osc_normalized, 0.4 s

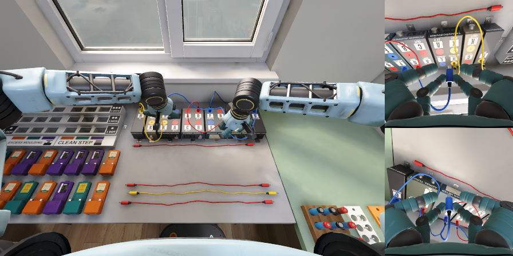R 475 -154 155, 18 -3 -98, -42 90 -11, 32, tips 19 -24 109, 19 24 109, -19 13 132, -19 -13 132. L 538 114 186, 42 4 -90, 7 99 8, 32, tips 19 24 109, 19 -24 109, -19 -11 133, -19 15 133. Base. Head 0 53. Camera 128 0 636, 60 0 -80, 0 -100 0

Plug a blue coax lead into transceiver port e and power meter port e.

[0.422, 0.239, -0.164, 0.255, -0.363, -0.258, 0.43, 0.000, 0.000, 0.000, 0.000, 0.000, 0.000, 0.000, 0.000, 0.000, 0.000, 0.000, 0.000, 0.468, -0.125, -0.291, -0.036, -0.040, 0.037, 0.43, 0.000, 0.000, 0.000, 0.000, 0.000, 0.000, 0.000, 0.000, 0.000, 0.000, 0.000, 0.000, 0.000, 0.000, 0.000, 0.000, 0.000]
